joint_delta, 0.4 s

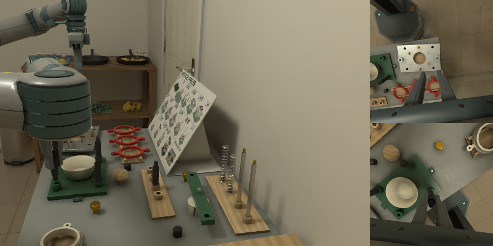R joints 90 28 -92 134 -91 89 -28, 403 -76 900, 0 0 -100, -71 -71 0, 18. L joints 105 64 -83 124 106 -103 61, 463 340 1047, 0 0 -100, 1 100 0, 31. Torso joints 652. Base. Camera 536 -932 1326, 25 90 -35, 97 -25 4

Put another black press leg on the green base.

R496499497501493499502492 L500500500500500500500500 B500500500
